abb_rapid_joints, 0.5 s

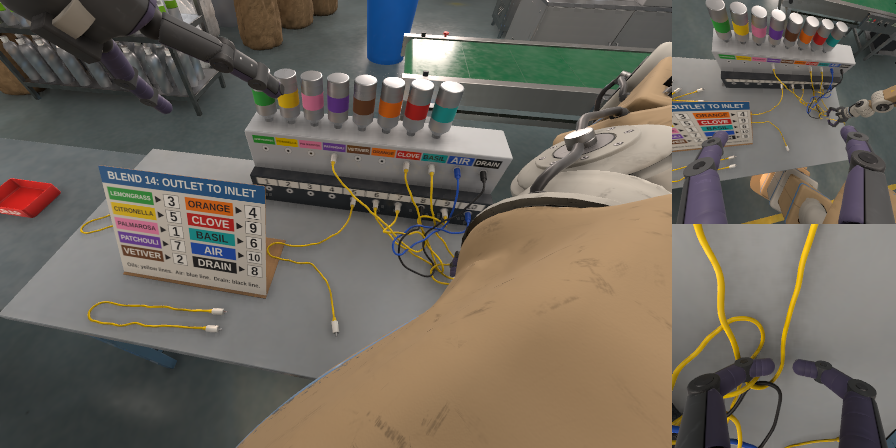R joints 45 93 -130 109 5 -10 -36, 81 -501 39, 16 11 -98, -54 84 0, 18, tips 0 -18 130, 0 17 131. L joints 138 -10 -105 70 -35 42 -120, 365 -166 555, 11 -57 -82, -83 -51 25, 126, tips 0 75 146, 0 -74 147. Torso joints 661. Base. Head -45 52. Camera 66 -57 703, 43 -43 -79, -71 -71 0
T_ROB_R: MoveAbsJ [44.6,92.5,-130.2,108.6,5.0,-10.5,-35.6], vmax, fine, tool0;
T_ROB_R: g_MoveTo 17.8;
T_ROB_R: Set_thumb [0.0,-17.7,129.6];
T_ROB_R: Set_index [0.0,16.7,130.7];
T_ROB_L: MoveAbsJ [138.2,-10.3,-105.1,70.1,-35.4,42.0,-120.0], vmax, fine, tool0;
T_ROB_L: g_MoveTo 126.1;
T_ROB_L: Set_thumb [0.0,74.5,146.0];
T_ROB_L: Set_index [0.0,-74.1,146.5];
Set_torso [660.6];
Set_base [0.0,0.0,0.0];
Set_head [-45.0,52.1];

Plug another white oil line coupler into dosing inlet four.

T_ROB_R: MoveAbsJ [33.7,84.1,-124.9,100.8,10.0,-10.2,-32.4], vmax, fine, tool0;
T_ROB_R: Set_thumb [0.0,-17.8,129.6];
T_ROB_R: Set_index [0.0,16.3,130.2];
T_ROB_L: MoveAbsJ [138.4,-10.3,-105.0,69.9,-35.5,42.2,-120.0], vmax, fine, tool0;
Set_torso [659.2];
Set_base [-0.1,0.1,0.0];
